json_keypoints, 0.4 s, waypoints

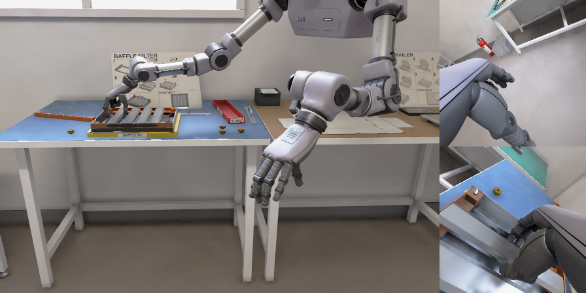R 641 -521 829, 0 0 -100, 87 -50 0, 36, tips 15 22 125, 23 72 126, 5 72 125, -11 41 63, -27 38 57. L 594 425 885, 0 0 -100, -100 0 0, 96, tips 15 12 123, 26 -105 124, 5 -106 125, -16 -106 122, -40 -102 103. Base. Camera 1065 931 1225, -51 -79 -34, -84 54 1
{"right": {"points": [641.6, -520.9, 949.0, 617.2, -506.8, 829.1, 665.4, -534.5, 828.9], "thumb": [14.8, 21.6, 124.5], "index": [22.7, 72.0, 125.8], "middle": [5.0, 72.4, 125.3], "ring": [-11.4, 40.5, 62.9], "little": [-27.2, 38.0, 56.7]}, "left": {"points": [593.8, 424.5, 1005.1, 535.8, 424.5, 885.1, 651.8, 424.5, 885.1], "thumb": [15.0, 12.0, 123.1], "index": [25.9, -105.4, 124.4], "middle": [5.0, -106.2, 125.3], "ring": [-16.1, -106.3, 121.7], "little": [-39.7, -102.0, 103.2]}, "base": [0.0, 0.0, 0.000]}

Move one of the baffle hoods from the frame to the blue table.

{"right": {"points": [637.2, -519.3, 977.9, 619.4, -509.1, 858.0, 654.5, -529.2, 857.9], "thumb": [15.8, 34.3, 121.6], "index": [21.7, 64.0, 123.7], "middle": [5.0, 66.3, 124.0], "ring": [-11.4, 40.6, 58.7], "little": [-27.2, 38.0, 54.0]}}
